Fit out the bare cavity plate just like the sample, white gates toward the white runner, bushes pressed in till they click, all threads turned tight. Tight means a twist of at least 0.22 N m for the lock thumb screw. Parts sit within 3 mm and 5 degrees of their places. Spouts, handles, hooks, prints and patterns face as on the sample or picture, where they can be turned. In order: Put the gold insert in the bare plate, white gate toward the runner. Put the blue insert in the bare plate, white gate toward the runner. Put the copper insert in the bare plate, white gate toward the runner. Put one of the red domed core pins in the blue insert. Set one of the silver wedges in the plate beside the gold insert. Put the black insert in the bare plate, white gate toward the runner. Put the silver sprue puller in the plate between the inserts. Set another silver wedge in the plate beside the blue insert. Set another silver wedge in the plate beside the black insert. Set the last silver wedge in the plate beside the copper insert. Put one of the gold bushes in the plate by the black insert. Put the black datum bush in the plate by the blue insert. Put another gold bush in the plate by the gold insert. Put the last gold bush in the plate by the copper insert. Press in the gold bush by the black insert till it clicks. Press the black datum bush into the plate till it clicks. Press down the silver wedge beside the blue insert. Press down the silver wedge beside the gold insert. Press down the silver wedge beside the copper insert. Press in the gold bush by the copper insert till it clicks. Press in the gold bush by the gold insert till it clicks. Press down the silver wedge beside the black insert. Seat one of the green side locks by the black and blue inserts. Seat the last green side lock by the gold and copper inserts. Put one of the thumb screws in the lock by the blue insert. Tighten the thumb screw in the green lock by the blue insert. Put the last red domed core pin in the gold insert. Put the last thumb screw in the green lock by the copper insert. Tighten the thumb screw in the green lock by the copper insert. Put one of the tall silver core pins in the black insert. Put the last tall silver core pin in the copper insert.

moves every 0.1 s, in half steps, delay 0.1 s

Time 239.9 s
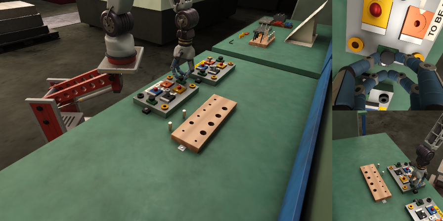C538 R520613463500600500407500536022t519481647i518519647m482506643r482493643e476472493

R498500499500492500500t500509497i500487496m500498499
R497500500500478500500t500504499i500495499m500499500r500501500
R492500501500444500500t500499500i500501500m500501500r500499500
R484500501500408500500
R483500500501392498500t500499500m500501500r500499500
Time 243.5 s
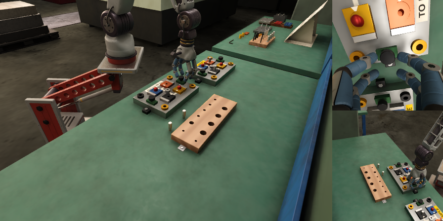C538 R522613462500600500431500572035t519475647i518526647m482525646r482475647e477473492

R500500500500502500500t500506500i500495500
R501500498500506500500t500506500i500495500m500495500r500505500
R501500498500514500500t500501500i500495500m500495500r500505500
R502500497500528500500t500507497i500491497m500492497r500508497
R505500494500548500500t500520491i500473488m500475489r500525489
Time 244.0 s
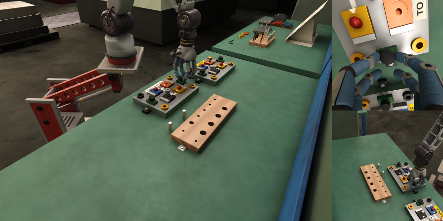C538 R522613462500600500437500577025t519480647i518521647m482518646r482482647e477473492

R505500489500576500500t500530484i500461477m500464479r500536478
R503500485500602500500t500529485i500462478m500473483r500528483
R503500482499614502500t500527487i500464481m500480489r500520489
R497498483499616502500t500525489i500466483m500483491r500518491
R495498484500616500500t500524489i500468484m500484492r500517491
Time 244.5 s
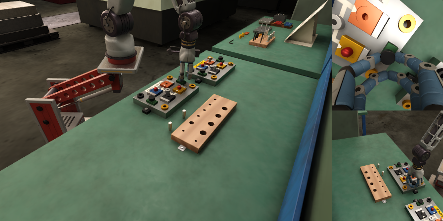C538 R523613458500600500525500597021t519482646i518519646m482505641r482495641e477474490

R492498484500616500500t500523490i500469485m500485492r500515492
R489498487499616502500t500521491i500472487m500487493r500513493
R487498491499616502500t500520492i500473489m500489495r500511495
R485500494500616500500t500519492i500475489m500490495r500510495
R484500498500616500500t500519493i500476490m500491496r500509496
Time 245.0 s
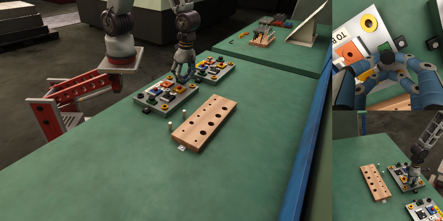C538 R520613455500600500594500534021t519481647i518519646m482506642r482495642e476474489

R484500501500616500500t500518493i500478491m500492496r500508496
R485500504500616500500t500517494i500479492m500493497r500507497
R485500507500616500500t500516494i500481493m500495498r500506498
R487500511499618502500t500515494i500482493m500496498r500505498
R489500515499618502500t500515495i500483494m500497499r500504498
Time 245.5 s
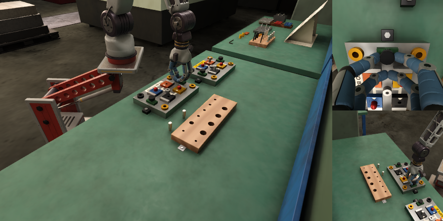C538 R515613456500600500575500434022t518481647i518519646m482506642r482494642e474473489

R493500517500616500500t500514495i500485495m500498499r500503499
R497500518500616500500t500513495r500502499
R500500517500616500500t500512496i500486495m500499500r500501500
R504500518500616500500m500499500r500500499
R508500516500616500500t500511496i499487496
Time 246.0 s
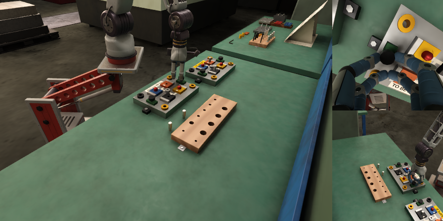C538 R514613460500600500477500403022t518481647i518519646m482507643r482494643e473471492

R511500513499616502500i499487496m500500499r500499500
R513500512499616502500i499487496m500501500
R516500509500616500500i499486495m500499500r500501500
R516500505500616500500t501513496i499483494m500497499r500503499
R517500500500616500500i499483494m500496499r500504499
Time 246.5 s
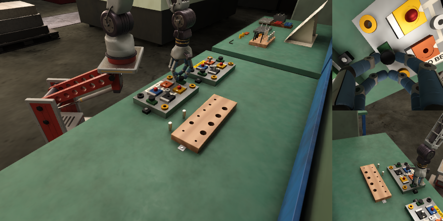C538 R518613463500600500403500474023t518481647i518520647m482508643r482493643e474472493

R517500497500610500500i499484494m500497499r500503499
R510500497500570500500t500511496i499485495m500499500r500501500
Rt500509497i499488496m500502501r500498501
Rt500507497i499491497m500505501r500495501
Rt500506498i499493498m500506502r500494502
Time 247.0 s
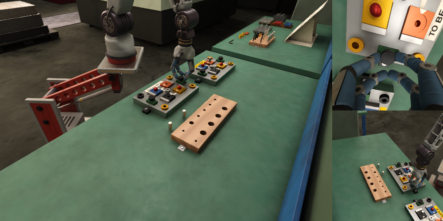C538 R520613463501600500407501536023t518482647i518520647m482508643r482492643e476472493

Rt500504498i499495498m500504501r500496501
R499500502500492500500t500502500i500498500m500499500r500501500
R496500502500478500500t500501500i500499500m500496499r500504499
R492500501500444500500t500499500i500501500m500497499r500503499
R486500499500410500500m500499499r500501499
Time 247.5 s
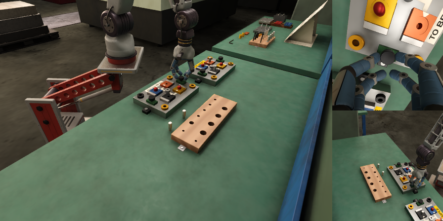C538 R520613463501600500403501524025t518480648i518521647m482510644r482490644e475472493

R483500500500394500500t500499500i500501500m500501500r500499500
R482500497500390500500t500497500i500503500m500503500r500497500
R486500492500388500500t500494500i500506500m500510502r500489502
R487500488501388498500t500495499m500513502r500487502
R489500487501390498500t500498499i500503499m500511502r500489502
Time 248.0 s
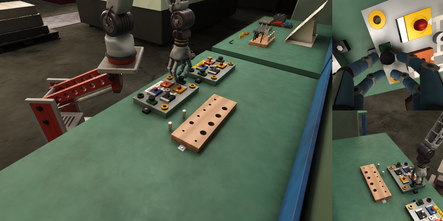C538 R516613462500600500427500432035t518475647i518526647m482515644r482485644e473471493

R493500485500390500500i500500499m500507502r500493502
R497500483500388500500i500498500m500504501r500496501
R499500482500388500500
R502500484500390500500
R506500485500390500500m500501500r500499500
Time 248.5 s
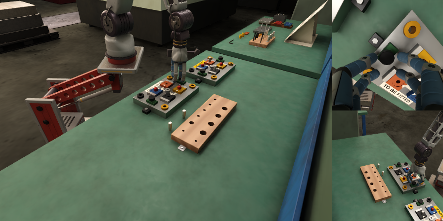C538 R514613458500600500521500402035t518474647i518526647m482525646r482475646e473472491

R508500486501390498500
R511500488501388498500
R514500491500388500500
R518500493500390500500
R517500497500390500500
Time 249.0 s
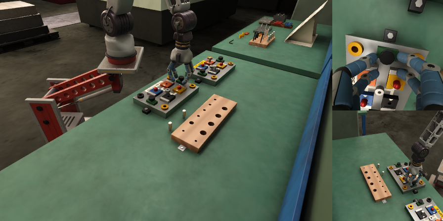C538 R517613455500600500595500468035t518474647i518525647m482525646r482475646e474473489

R517500500501390498500
R516502505501388498500
R515502506500388500500
R513500509498390499500
R511498513501390498500
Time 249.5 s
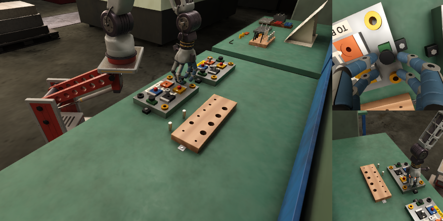C538 R522613456500600500576500565035t518474647i518525647m482525646r482475646e477474489

R508498516501390498500
R505500516500390500500
R503500517500388500500
R498500516500388500500
R494500515501390498500
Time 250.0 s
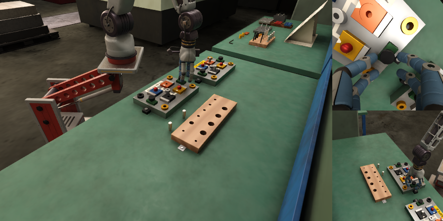C538 R523613460500600500473500596035t518474647i518525647m482525646r482475646e477473491

R492500514501398498500
R494500508500436500500
R498500503500476500500
hold
hold
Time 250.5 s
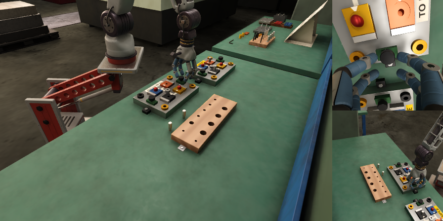C538 R522613462500600500431500572035t518474647i518525647m482525646r482475646e477473492

Rt500502500i500498500m500499500r500501500
R500500500500502500500t500505500i500495500m500495500r500504500
R501500498500506500500i500495500
R501500498500514500500t500505500i500495500m500495500r500504500
R502500497500528500500t500505500i500495500m500495500r500504500
R505500494500548500500t501500500i500500499r500504500
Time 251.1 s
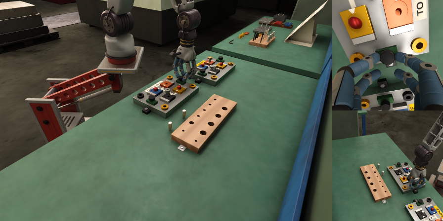C538 R522613462500600500437500578025t518479647i518521647m482520646r482479646e477473492

R505502489499576502500t500507497i500489496m500491497r500509497
R506502485499602502500t500522490i500468485m500472486r500528487
R503500482500614500500t500533482i500454472m500459473r500541474
R499500482500616500500t500532482i500455471m500468478r500532478
R496500482499616502500t500530484i500458475m500475484r500525484
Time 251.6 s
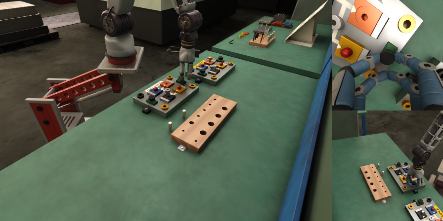C538 R523613458500600500525500597020t518482646i518518646m482504640r482495641e478474490

R492498484499616502500t500527487i500462479m500479487r500522487
R489498487500616500500t500525488i500464481m500481489r500520489
R487498491500616500500t500524489i500465482m500482490r500518490
R485498494499616502500t500524490i500467484m500483491r500517491
R484500495499616502500t500523491i500468485m500484492r500516492
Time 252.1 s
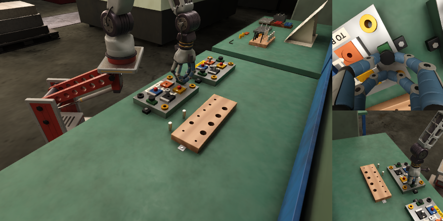C538 R520613455500600500594500534021t518482646i518518646m482504641r482494641e476474489

R483500500499616502500t500522490i500469485m500485492r500515492
R484500505500616500500t501521491i500471487m500487493r500513493
R484500508500616500500t501519492i500474489m500490495r500511495
R487500511500616500500t501517493i500476490m500492496r500509496
R489500515499616502500t500516494i500478491m500493497r500507497
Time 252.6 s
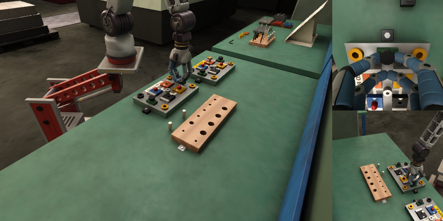C538 R516613456500600500574500433021t518481646i518518646m482505642r482494642e474473489

R493500517499616502500t500515494i500479492m500494497
R495500516500616500500r500506497
R500500517500616500500t500514495i500480493m500495498r500505498
R504500518500616500500i500481493m500496498
R507500518500616500500r500504498
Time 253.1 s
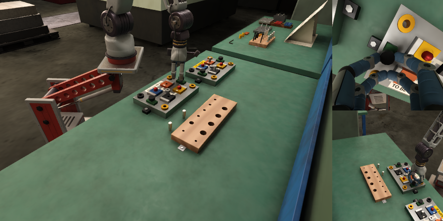C538 R514613461500600500466500406022t518481647i518519647m482505642r482493642e473471492

R509500514500616500500t501513495i500481493
R513500512500616500500t501512496i500482494m500497499r500503499
R516500509500616500500i500483494m500498499
R516500505500616500500r500502499
R519502501500616500500t500511496i500484494m500499499r500502499
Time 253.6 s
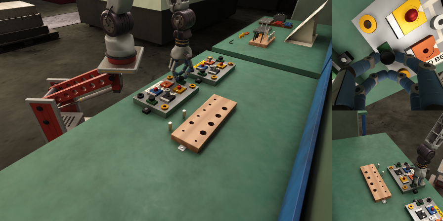C538 R518613464500600500401500485022t518481647i518519647m482506642r482493643e475472493

R518502499500610500500i500485495m500499500r500501500
R511500498500570500500t500510496m500500501r500501500
Rt500509497i500485495r500500499
Ri500486495r500500499
Rm500500499r500499500
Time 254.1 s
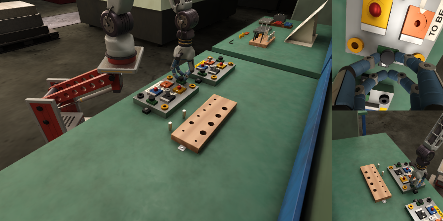C538 R520613463500600500407501536022t518481647i518519647m482507643r482492642e476472493

Rt500507498i500490497
R500500500500492500500t500502499i500497499m500501500
R497500500500478500500t500499500i500501500m500500501
R492500501500444500500m500501501
R486500502500410500500t500499500m500501500r500499500
R483502500500394500500t500499500i500500499m500502500
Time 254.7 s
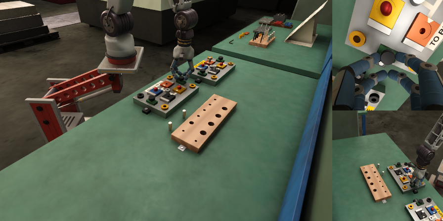C538 R519613463500600500400500507026t518480647i518522647m482508643r482492643e475472493

R484500495502390501500t500497500i500502500m500504500r500497500
R484500491502388501500t500494500i500507500m500511502r500490502
R487500488501388498500i500505500m500513503r500487503
R489500487501388498500t500498500i500502500m500512503r500488503
R492500487500390500500r500492502
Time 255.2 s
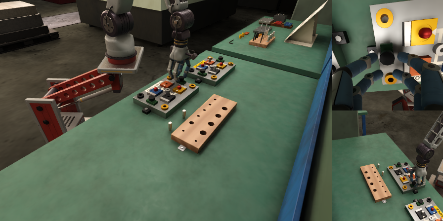C538 R515613461500600500442500418037t518474647i518527647m482519646r482481645e473472492

R495500484500390500500m500504501
R499500482500388500500
R503500482501388498500m500502500
R506500485501390498500
R509500487500390500500
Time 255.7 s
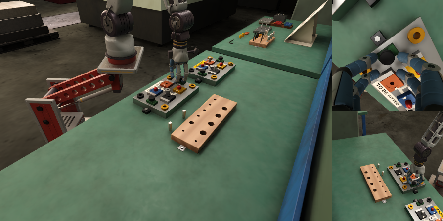C538 R515613457501600500549500413036t518474647i518526647m482525647r482476646e473472490

R513500489500388500500
R514500491500388500500
R516500492500390500500
R517500497500390500500
R517500500501390498500
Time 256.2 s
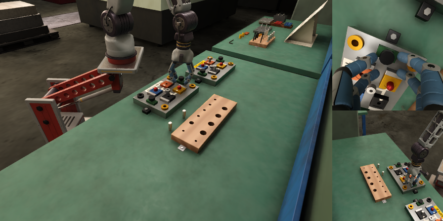C538 R519613455500600500600500498036t518474647i518526647m482525647r482476646e476474489

R516500505501388498500
R515500506500388500500
R513500509500390500500
R511500513500390500500
R508500516501390498500
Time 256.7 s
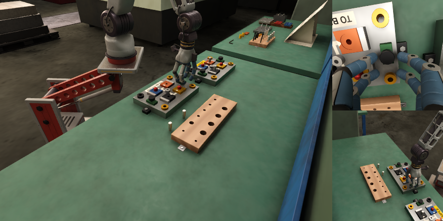C538 R522613457500600500553500585036t518474647i518526647m482526647r482476646e478474489

R505500516501390498500
R503500517500388500500
R498500516500388500500
R494500515500390500500
R492500514501398498500
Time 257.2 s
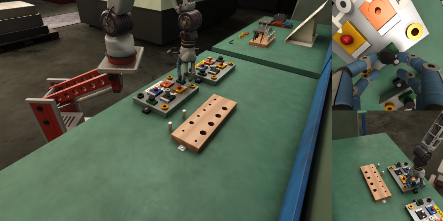C538 R523613461500600500464500593036t518474647i518526647m482526647r482476646e478474491

R496500509501434498500
R498500503500476500500
hold
hold
Rt500503500i500498500m500498500r500501501
R500500497500502500500t500506500i500494500m500495500r500504501
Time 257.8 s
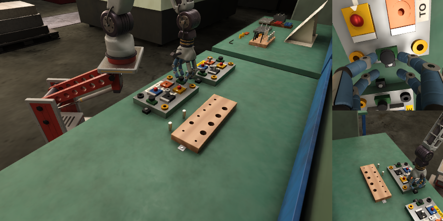C538 R522613462500600500431500572036t518474647i518526647m482525647r482475646e477473492

R500500497500506500500t500506500m500495500r500505500
R501500498500514500500t500506500i500494500m500495500r500506500
R504500498500530500500t500502499i500497499r500502499
R505500494500548500500t500513495i500482493m500483493r500518493
R505500489500576500500t500524488i500467483m500469484r500532483
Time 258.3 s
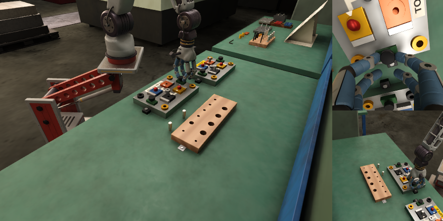C538 R522613462500600500444500583024t518480647i518520647m482519647r482482646e477473492

R505500486500600500500t500528486i500462479m500467481r500534481
R503500482499612502500t500525488i500466482m500481489r500519489
R499500482499616502500t500524489i500467484m500482491r500517491
R495500484500618500500t500522490i500469485m500485493r500515493
R492500484500616500500t501521491i500471487m500486494r500513494
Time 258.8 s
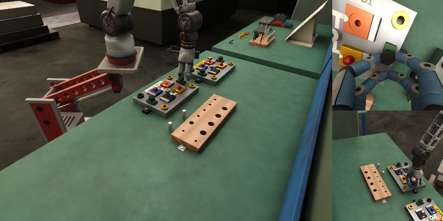C538 R522614457500600500545500589021t518482646i518519646m482506641r482495641e478474489

R489500487500616500500t501520492i500473488m500488494r500512494
R487500491499616502500t500518493i500475489m500489495r500510495
R485500494499616502500t500517493i500477491m500491496r500509496
R482500497500616500500t500516494i500479492m500493497r500507497
R483500500500616500500t500515494i500480492m500494497r500506497
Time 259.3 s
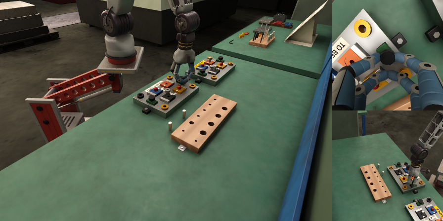C538 R519614455500600500599500513021t518482647i518519646m482506642r482495642e476474488

R485500504500616500500t500514495i500481493m500495498r500505498
R485500507499616502500i500482494m500496498r500504498
R487500511499618502500i500483494
R489500515500616500500t501513496i500484495m500497499r500503499
R493500517500616500500i500485495m500498499r500502499
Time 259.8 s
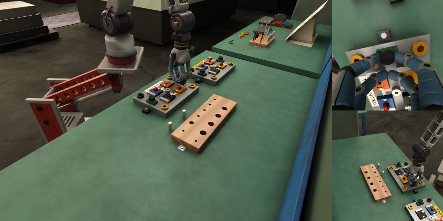C538 R515614456500600500558500419022t518481647i518519646m482507642r482494642e474473489

R495500516499616502500t500512496i500486495
R500500517499616502500t500510496i500487496m500500501r500499500
R505500516500616500500t500509497i500489497m500502501r500498501
R508502516500616500500t500508497i500491497m500503501r500497501
R509502514499616502500r500497501
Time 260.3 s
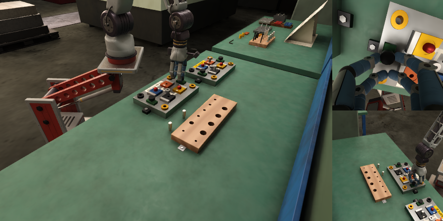C538 R515613461500600500457500410022t518481647i518519647m482508643r482492643e473472492

R513500512499618502500t501507497i500492497m500503500
R516500509500618500500t501509497i500489497m500499500r500501500
R516502505500616500500t501512496i499485495m500495498r500505498
R517500500500616500500t500515494i499480492m500490496r500509496
R517500497499608502500i499481493m500493497
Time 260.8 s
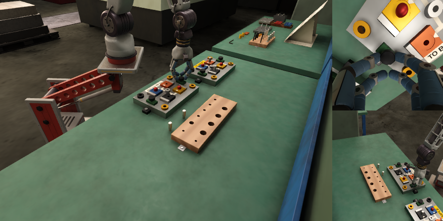C538 R518614464500600500400500496022t518482647i518519647m482508643r482493643e475472493

R510502497499568502500t500513495i499483493m500496498r500504498
R503500500500526500500t500511496i499484494m500498499r500502499
R500500500i499485495m500499500r500501500
Rm500499500
R498500499500498500500t500508498i500489497m500499500r500501500
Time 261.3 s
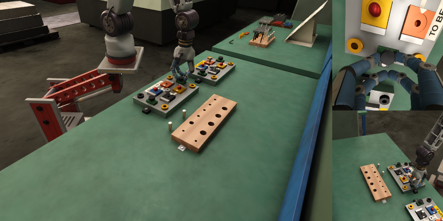C538 R520614463500600500407500537022t518482647i518519647m482507643r482493643e476473493

R497500500500492500500t500503499i500496499m500499499
R497500500500480500500t500500499i500501500m500500499r500500499
R492500501500442500500t500500499
R484500501500404500500t500499500m500501500r500499500
R483500500501388498500i500500499m500501500r500498500
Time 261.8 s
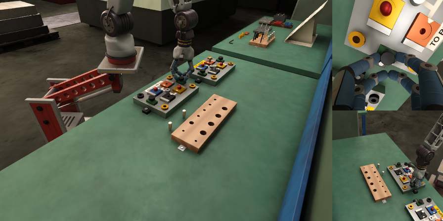C538 R519614463500600500400500506026t518480647i518522647m482508642r482493642e476472493

R484500495501386498500t500498500i500502500m500503501r500497501
R484500491500384500500t500494500i500506500m500511502r500489502
R487500488500382500500i500506500m500513503r500486503
R489500487500384500500t500497500i500503500m500512503r500487503
R492500484500384500500m500508502
